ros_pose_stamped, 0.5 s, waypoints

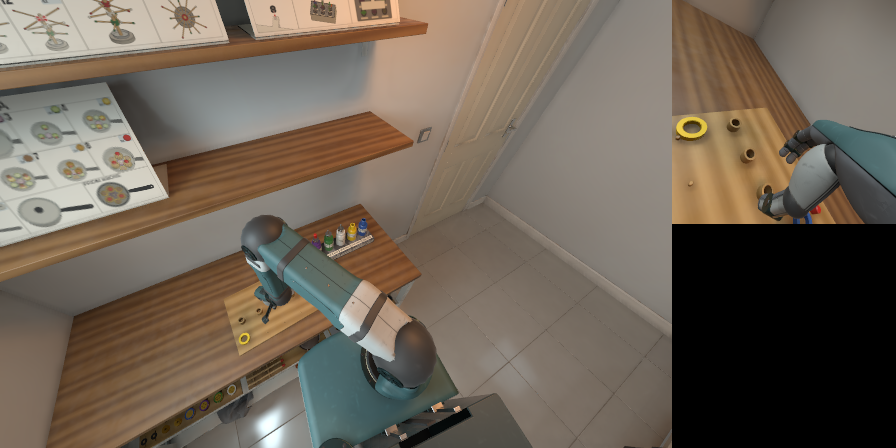R 451 301 123, 0 -1 -100, 81 59 0, 57, tips 15 11 124, 21 83 125, 4 83 125. Base. Camera 13 148 1059, 61 -21 -76, -33 -94 0
pose: {position: {x: 0.4506, y: 0.3008, z: 0.1228}, orientation: {x: 0.451, y: 0.892, z: -0.002, w: 0.002}}
gripper: {position: 0.0571}
thumb: {thumb_x: 0.0154, thumb_y: 0.0107, thumb_z: 0.1241}
index: {index_x: 0.0209, index_y: 0.0831, index_z: 0.1253}
middle: {middle_x: 0.0043, middle_y: 0.0826, middle_z: 0.1252}
base: {forward: 0.0000, left: 0.0000, turn_left: 0.000}

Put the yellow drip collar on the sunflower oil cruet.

pose: {position: {x: 0.3691, y: 0.4342, z: 0.0580}, orientation: {x: 0.319, y: 0.948, z: -0.001, w: -0.002}}
gripper: {position: 0.0570}
thumb: {thumb_x: 0.0154, thumb_y: 0.0106, thumb_z: 0.1241}
index: {index_x: 0.0209, index_y: 0.0832, index_z: 0.1253}
middle: {middle_x: 0.0045, middle_y: 0.0825, middle_z: 0.1252}
base: {forward: 0.0002, left: 0.0000, turn_left: 0.000}
